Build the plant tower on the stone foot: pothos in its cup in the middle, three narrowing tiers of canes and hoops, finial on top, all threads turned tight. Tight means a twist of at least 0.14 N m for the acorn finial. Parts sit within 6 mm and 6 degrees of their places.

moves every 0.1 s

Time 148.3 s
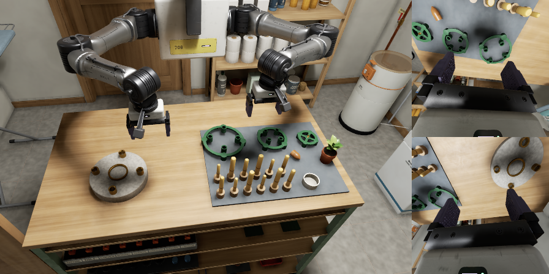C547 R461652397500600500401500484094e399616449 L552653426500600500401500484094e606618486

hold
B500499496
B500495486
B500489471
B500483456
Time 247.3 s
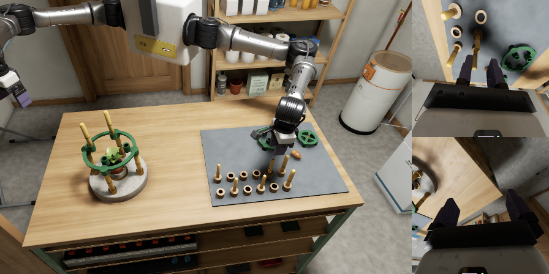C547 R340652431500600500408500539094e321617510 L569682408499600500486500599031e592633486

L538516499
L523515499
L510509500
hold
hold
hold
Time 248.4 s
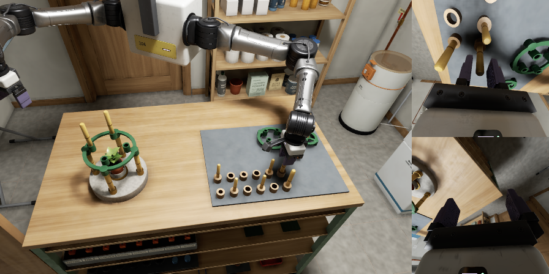C547 R340652431500600500408500539094e321617510 L578695408500600500485500599031e593634487

hold
L500500500
L500500500500500500469
hold
hold
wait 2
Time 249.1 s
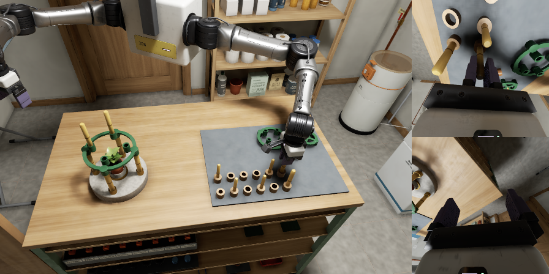C547 R340652431500600500408500539094e321617510 L578696408500600500485500599015e593634487

hold
hold
hold
L500487500
L500473500
L499459499
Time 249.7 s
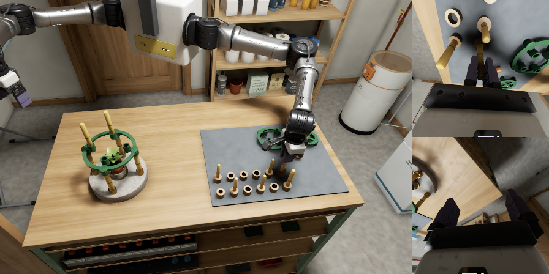C547 R340652431500600500408500539094e321617510 L578691408500600500486500599014e593633488

L496453499
L488450498
L479452497
L466461495
L455473493
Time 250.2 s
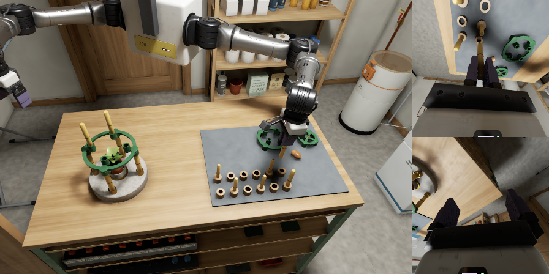C547 R340652431500600500408500539094e321617510 L570668407500600500485500599014e592632485

L448483492
L445489492
L445491492
L445492492
L445491492e480490470
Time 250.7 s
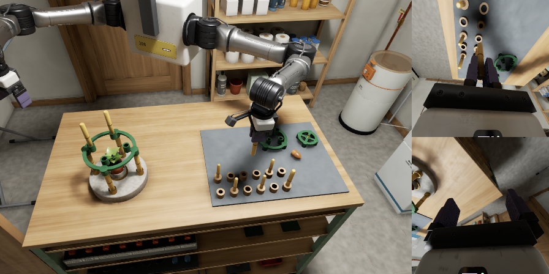C547 R340652431500600500408500539094e321617510 L542661403500600500485500599014e585628471

L445491492e478487469
L445490491
L445491492
L445491492
L445492492
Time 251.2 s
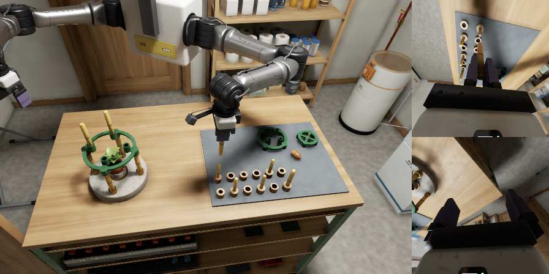C547 R340652431500600500408500539094e321617510 L514656399500600500485500599014e572622455

L445492492
L445491492e463487471
L445491492e461486473
L445491492e459486475
L445491492
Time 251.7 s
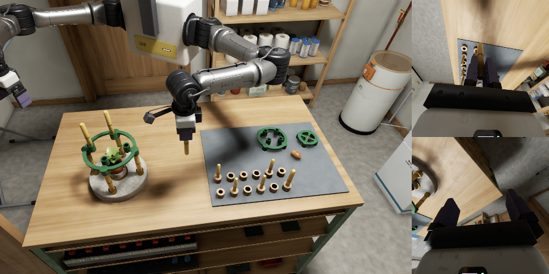C547 R340652431500600500408500539094e321617510 L485652395500600501485500599014e553616440

L445490492
L445491492
L445492492
L445491492
L445491492e448491489
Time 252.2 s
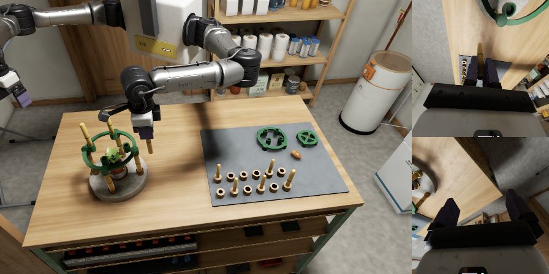C547 R340652431500600500408500539094e321617510 L457647391500600501485499599014e527612430

L445491492e446490492
L445492492e444492495
L446495492
L450499493
L463505495
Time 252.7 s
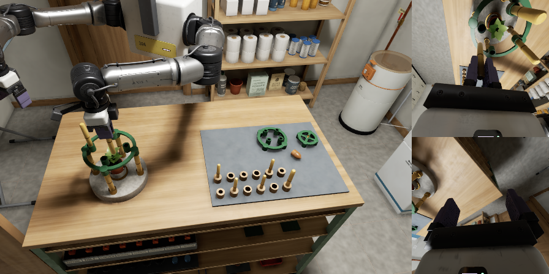C547 R340652431500600500408500539094e321617510 L429644387500600501485499599014e499610428

L478510496
L492509497
L498504499
hold
hold
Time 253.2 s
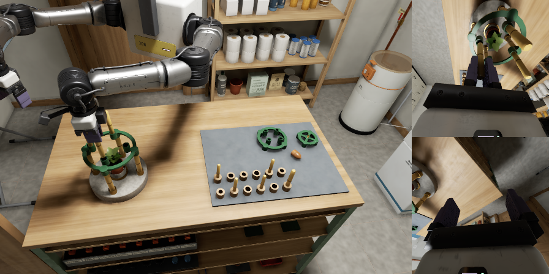C547 R340652431500600500408500539094e321617510 L423647386500600500485500599014e493611428

L501507499
L501514499
L501518499
L500515500499500500500
L500510500
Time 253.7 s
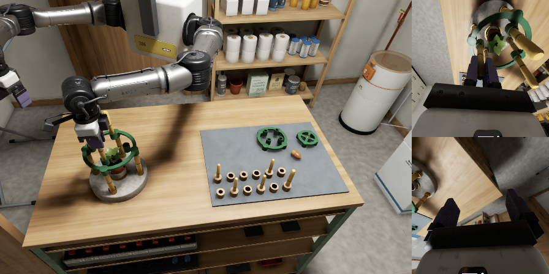C547 R340652431500600500408500539094e321617510 L423654386500600500486500599014e493615427

hold
hold
hold
L500501500500500500514
hold
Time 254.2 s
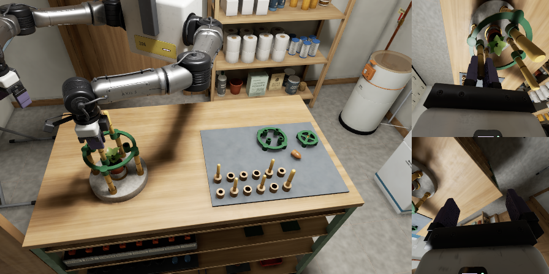C547 R340652431500600500408500539094e321617510 L423654385500600500485500599014e494615427

hold
hold
hold
hold
hold
hold
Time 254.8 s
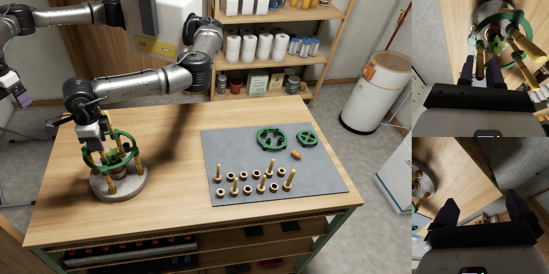C547 R340652431500600500408500539094e321617510 L423654386500600500485500599028e494615427

L500499500
hold
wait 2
L500486500e498490502
L502473500e498484503
L512468500e510483503
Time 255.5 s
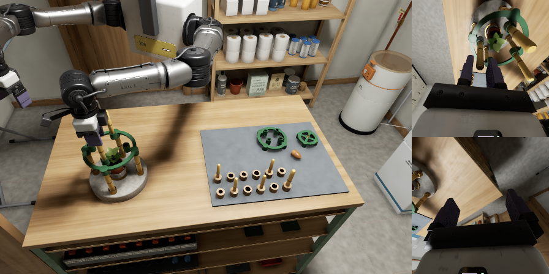C547 R340652431500600500408500539094e321617510 L424647386500600499485500599028e493612428

L525475501e523487501
L540490502e540495499
L549505502501500500503e550503499
L554514502
L555516502
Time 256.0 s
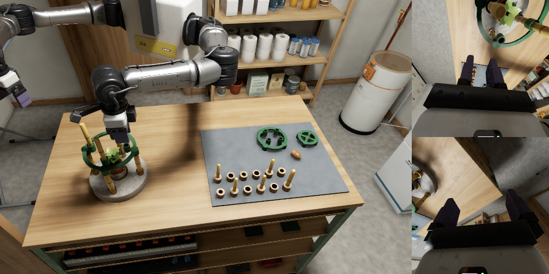C547 R340652431500600500408500539094e321617510 L447646386500600500485500599028e513610428

L555516503
L555515502
L555515502e548508513
L556516502e548509516
L555516502e544508517
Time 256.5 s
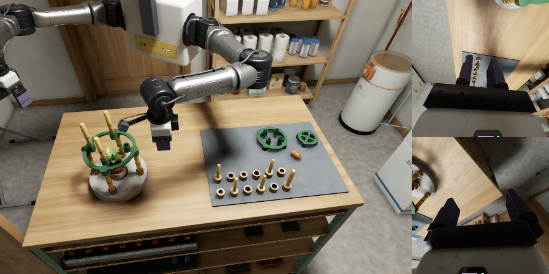C547 R340652431500600500408500539094e321617510 L475654388499600500485500599031e539616433

L555516502
L555516502
L556516503
L555516503
L554515502
